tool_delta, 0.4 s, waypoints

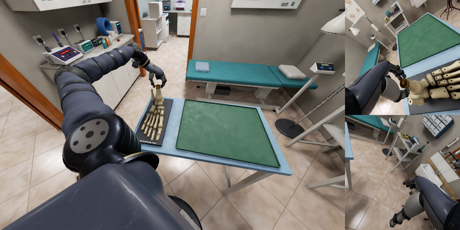R 570 306 -249, 0 100 0, 87 0 49, 96, tips 15 -12 123, 21 106 124, 4 106 125, -13 107 122, -28 104 102. L -91 405 618, -1 100 0, -100 -1 -5, 31, tips 15 -24 125, 23 -70 126, 6 -70 126, -10 -41 66, -22 -39 59. Base. Head 51 48. Camera 591, 0 74 67, 100 0 0

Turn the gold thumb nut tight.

R500500500500500500500t500500500 L500500500501500414499t500500500i500500500m500501500r500500500l500500500 E500500
